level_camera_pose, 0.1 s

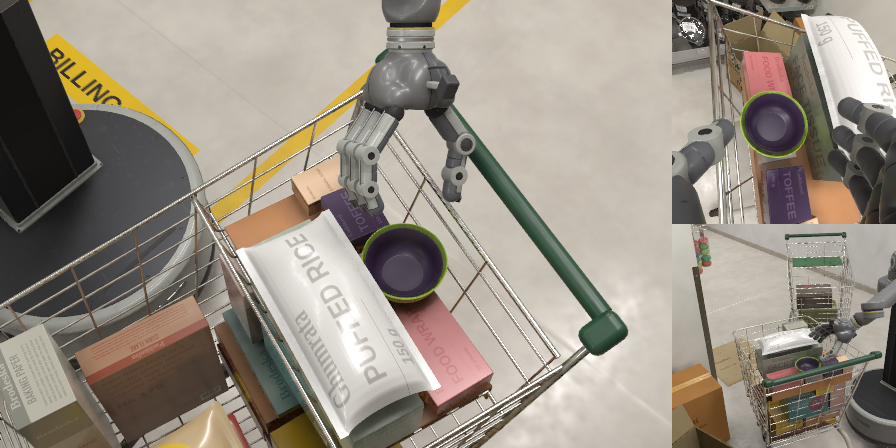R 89 1030 632, 0 67 -74, -93 -28 -26, 99, tips 0 -62 176, 30 60 178, 0 60 178, -30 60 178. Camera 2085, 0 87 49, 100 0 0
R522758408500567426407472474099t500500500i500500500m500500500r500500500

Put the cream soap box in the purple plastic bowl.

R522758411512574433421467449097i500499500m500499500r500499500
